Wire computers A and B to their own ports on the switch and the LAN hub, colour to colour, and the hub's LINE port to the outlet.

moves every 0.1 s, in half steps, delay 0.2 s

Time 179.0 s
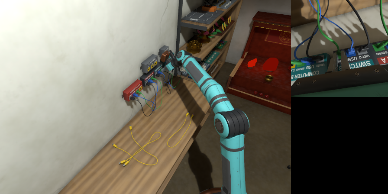C544 R521697529441569543441500419011

hold
hold
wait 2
R504490492
R511480485
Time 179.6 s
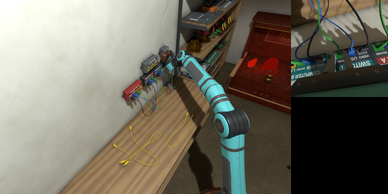C544 R522697529441569542441500419024

R523472464502498499500
R528468437502492499500
R518476403503484498500
R501486374503476498500
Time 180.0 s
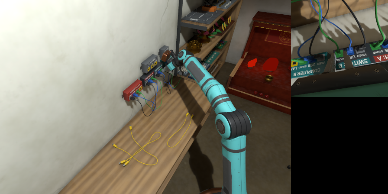C544 R524695526441569542442500419024

R480504359502472496500
R464514353500470496500
R451522355500468496500
R446528357498468496500
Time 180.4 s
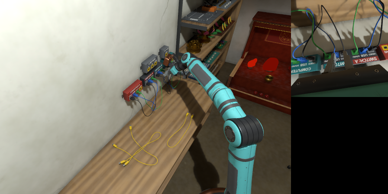C544 R524693507438569536452502412024

R443530359499466498500
R440534360499466498500
R438534363499466498500
R435536363500466500500
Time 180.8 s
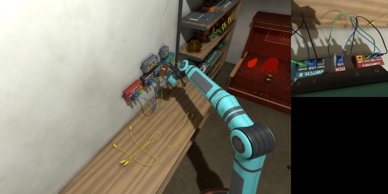C544 R515698485433570525468503405024

R434538364498464501500
R433538365498464500503
R432540367498464500500
R431540369498464502500
